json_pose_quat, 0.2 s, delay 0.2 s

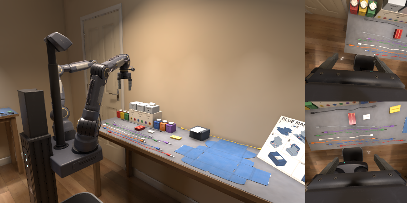R 430 -115 396, 0 0 -100, 0 -100 0, 110. L 450 285 365, 16 0 -99, 7 -100 1, 110. Base. Camera -456 -1138 560, 75 63 -20, 64 -77 1
{"right": {"position": [0.430, -0.115, 0.396], "rotation": [0.000, 1.000, 0.000, -0.001], "gripper": 0.110}, "left": {"position": [0.450, 0.285, 0.365], "rotation": [0.003, 0.996, 0.033, 0.078], "gripper": 0.110}, "base": [0.000, 0.000, 0.000]}

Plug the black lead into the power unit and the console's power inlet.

{"left": {"position": [0.489, 0.342, 0.308], "rotation": [-0.007, 0.987, 0.060, 0.152]}}
